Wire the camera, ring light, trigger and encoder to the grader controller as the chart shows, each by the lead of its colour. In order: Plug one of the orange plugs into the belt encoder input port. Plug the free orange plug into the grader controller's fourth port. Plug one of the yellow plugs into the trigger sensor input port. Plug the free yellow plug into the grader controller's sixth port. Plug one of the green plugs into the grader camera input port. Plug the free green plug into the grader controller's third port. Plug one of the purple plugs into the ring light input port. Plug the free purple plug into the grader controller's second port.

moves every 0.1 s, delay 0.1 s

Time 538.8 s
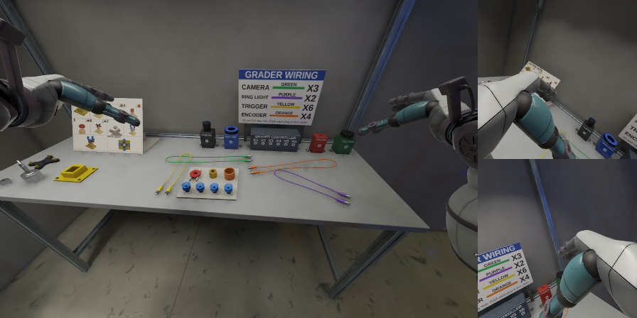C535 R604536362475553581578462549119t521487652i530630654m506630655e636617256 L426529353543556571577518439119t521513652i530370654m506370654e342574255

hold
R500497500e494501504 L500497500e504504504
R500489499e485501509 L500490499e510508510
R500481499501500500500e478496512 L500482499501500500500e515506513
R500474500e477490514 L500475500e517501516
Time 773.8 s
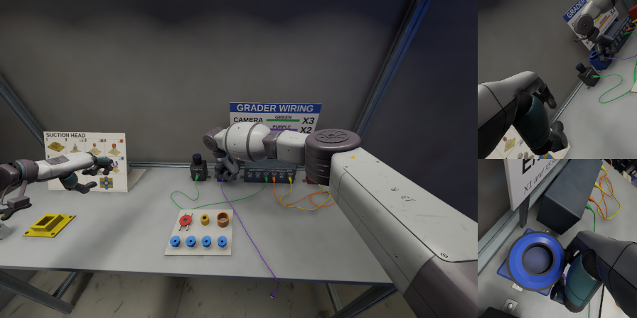C535 R483639410460591502591540491000t523543632i527569635m509556579e560554336 L377594360498591540454535418017t524468634i526416635m509446593e333519215

hold
hold
hold
hold
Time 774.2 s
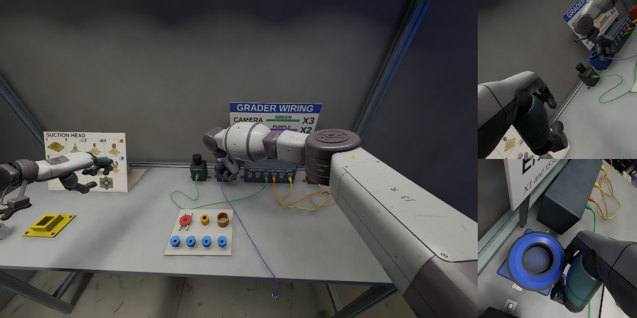C535 R483639410460591502591540491000t523543632i527569635m509556579e560554336 L377594360498591540454535418017t524468634i526416635m509446593e333519215

hold
hold
hold
hold
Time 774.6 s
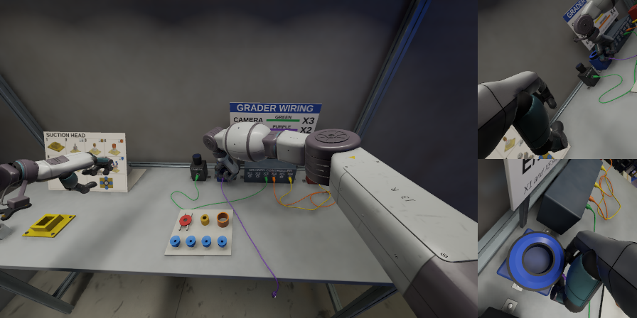C535 R483639410460591502591540491000t523543632i527569635m509556579e560554336 L377594360498591540454535418017t524468634i526416635m509446593e333519215

hold
hold
hold
hold
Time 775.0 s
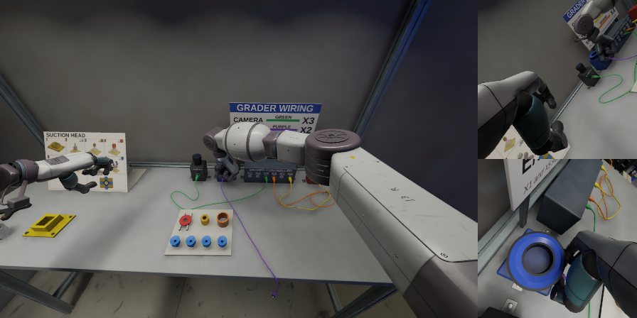C535 R483639410460591502591540491000t523543632i527569635m509556579e560554336 L377594360498591540454535418017t524468634i526416635m509446593e333519215

Rt500510495 L501500500
Rt500505498i501495497 L506502498t500499500i500501500
Rt501500500i500499500 L514504495499501500500t500497499i500503499m500500498
Rt500499500i500501500 L525506492t500499500i500501500m500500501
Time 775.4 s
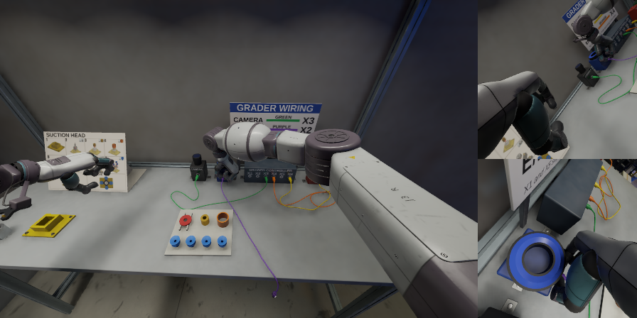C535 R483639410460591502591540491000t523542632i527570635m509556579e560554336 L379595359498592540454535418016t524467633i526417635m509446593e333519215

R499500498 L535508489498502501500t500497499i500502499m500500499
R501494498t500499500i500501500 L546511485497503502500t499500500i500499500m500500501
R504486496t500499500i500501500 L554514483497504502500
R511476492t500495500i499505500m500500501 L559514482496505501500i500499501
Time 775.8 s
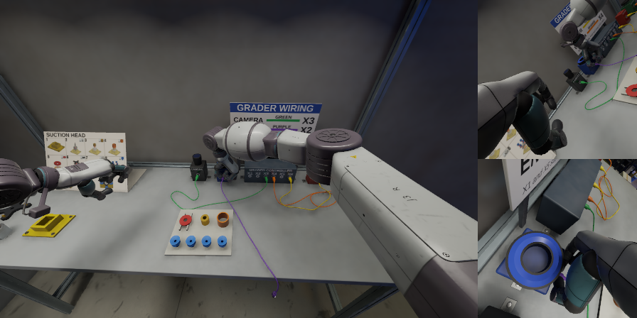C535 R483637410460591502591540491003t523541633i527572636m509556579e561553336 L396599354498593537451531419013t524465633i526418634m509446592e332523217

R519471486501499500500t501491501i499511499m500499507 L560515481495506501500t500501500
R530469478503496498500t501491501i499511500m500498509e546474495 L560515481495506502500
R539471470506493496500t500495500i499507500m500498509e555470491 L560515481495506502500
R545472465508491495500t500499500m500500507e560469487 L560514481494507501500
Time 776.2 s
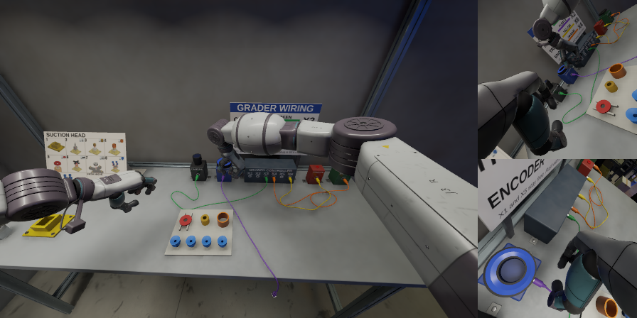C535 R493625402461592505592539496017t524532633i526583635m509554586e574545335 L421606346499595531443525421015t524466633i526417635m509446593e331535226

R547476463509489494500t500501500e559472483 L560515481494507501500
R548479463510487492500m500501503e555474480 L559515481494507501500
R548479464511486491500e552474477 L559514482494507501500e514548546
R550481466510485490500m500500501e550475474 L560516481493508501500e520549550
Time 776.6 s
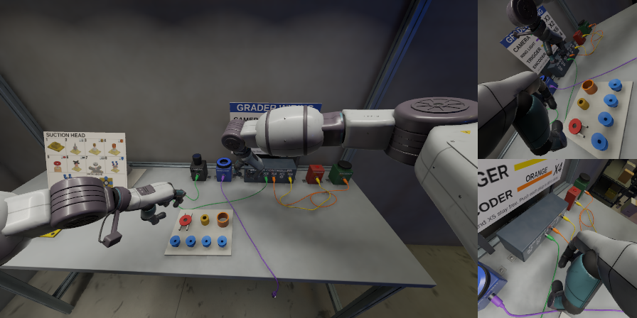C535 R513615388469594514594529517017t524532633i525584635m509555592e599533328 L446612338500597523435518426015t524466633i526417635m509446593e333554241

R553484469510483489500e551478470 L560516481494508501500
R556485474510482488500e550480467 L560514481494507501500
R558488477509482488500e550484463 L560515481494507501500
R559489481508482488500e551487458 L560515482494507501500
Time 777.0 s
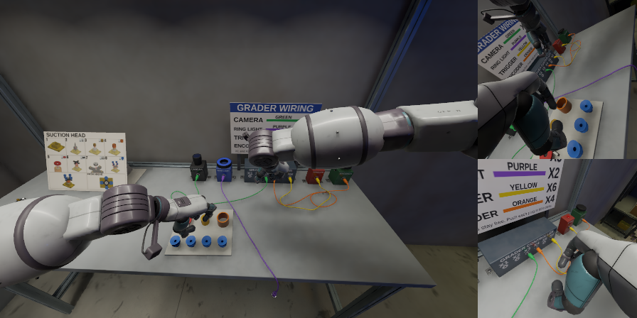C535 R536608375480595522590509543017t524532633i525584635m509555593e621523316 L472619329501599514428511432015t524466633i526417635m509446593e343575263

R559490485507481488500e551492453 L559515482495507501500
R560494489506480487500e552498448 L559515481495507500500
R562495492506480487500e552500441 L559515481496506500500
R562495493505480488500e551504434 L559516482496505500500
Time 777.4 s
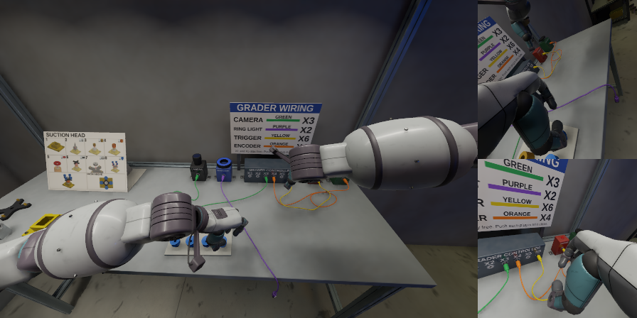C535 R562604370491596528573487567017t524532633i525584635m509555593e643520296 L497626321502600506421505439015t524466633i526417635m509446593e362594283

R562495493504479488500e549510427 L557518482496505500500
R562496493503479488500e547517421 L551521483497505500500
R562494493503479489500e540523416 L542522486498503500500e541527512
R562495493502479490500e533530415 L529525489498502500500
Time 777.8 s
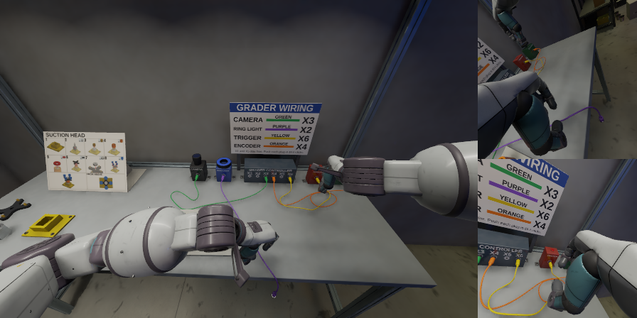C535 R589602367500595531546473585017t524532633i525584635m509555593e663522266 L520634314502600501417502444015t524466633i526417635m509446593e384608295

R563491495502479490500 L517523495
R562496494501480490500 L507522497500501499500
R562496494502481491500 L502515499
R561494495502482491500 L499507501
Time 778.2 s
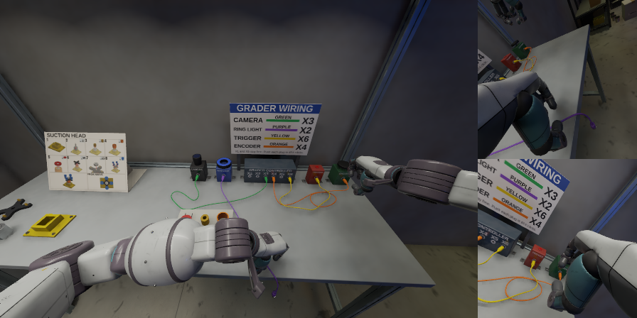C535 R615601365505594533514467593017t524532633i525584635m509555593e675537233 L527644312502600499416501446015t524466633i526417635m509446593e392616295

R560495495501483492500e501523453
R557494496501485493500e499513464 L500501500e500501501
R554495496502486493500e499508472 Le501502502
R556496495501486492500e499506476
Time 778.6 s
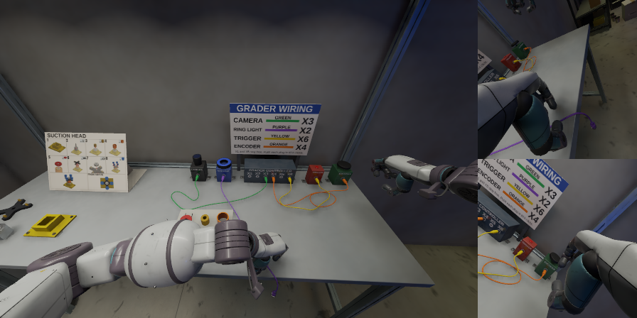C535 R638600362508593535487466593017t524532633i525584635m509555593e676547213 L527646312502600499416502446015t524466633i526417635m509446593e392616294

R555489496502488493500e498504482
R551496495501489494500
R551496496501490494500
R548497496501491494500
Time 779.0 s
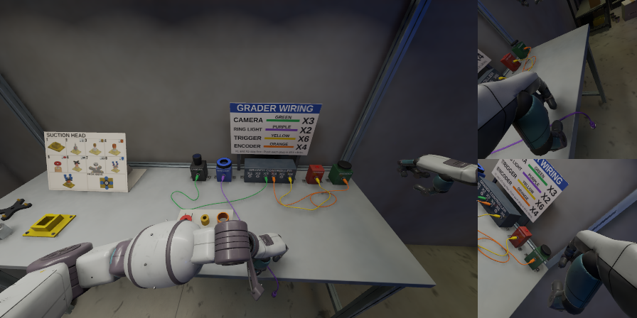C535 R662597360511591539467466588017t524532633i525584635m509555593e675549205 L527645312503600500416502446015t524466633i526417635m509446593e392617294

R541496497501493495500
R534498497501495497500e499505500
R524498498501496498500
R517498498500498498500
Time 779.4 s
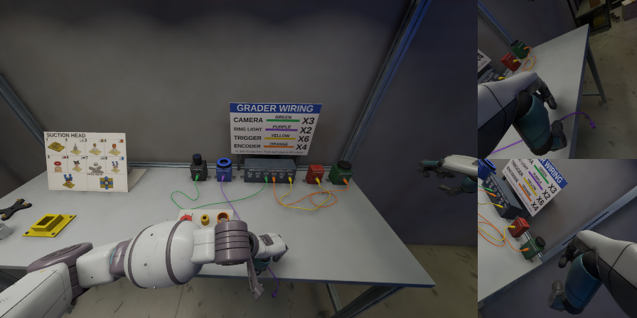C535 R678595359512590542457467584017t524532633i525584635m509555593e675550204 L527646312503600500416502446015t524466633i526417635m509446593e392617294

R509500499
hold
R500500500500500500500
hold
hold
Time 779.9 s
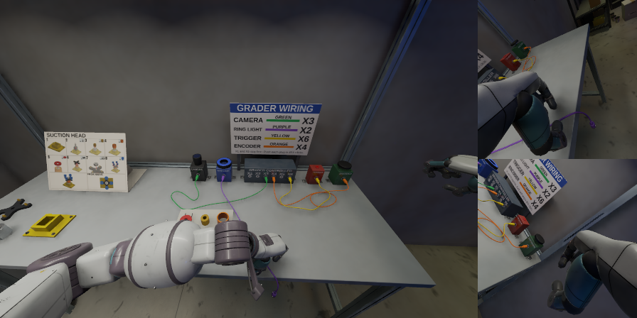C535 R682595358513590542455467583017t524532633i525584635m509555593e675551204 L527646312502600500416502446015t524466633i526417635m509446593e392617294

hold
L501502499
L501504499
L501505499
L501505499
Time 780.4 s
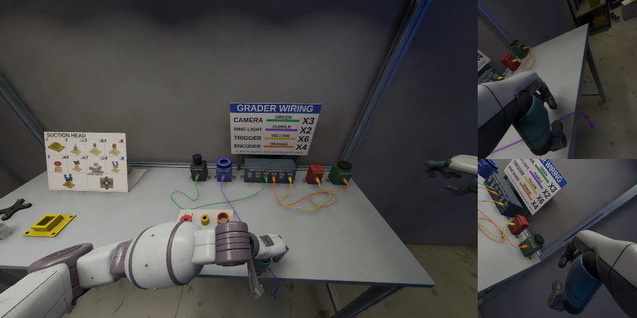C535 R682595358513590542455467583017t524532633i525584635m509555593e675551204 L527646312502600500416502446015t524466633i526417635m509446593e392617294

L501505498
L501505499
L500505500
L500506500
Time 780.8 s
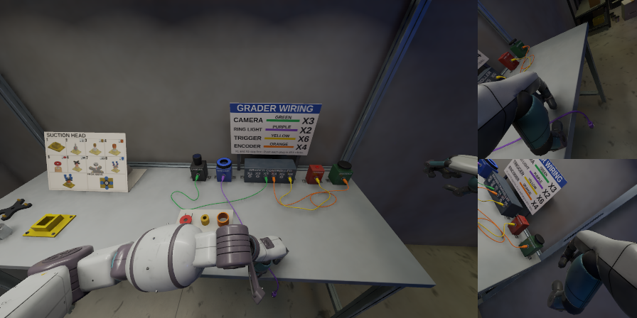C535 R682595358513590542455467583017t524532633i525584635m509555593e675551204 L527649311502600500416502446015t524466633i526417635m509446593e392618293

L500506500
L500505500
L500505500
L500506500
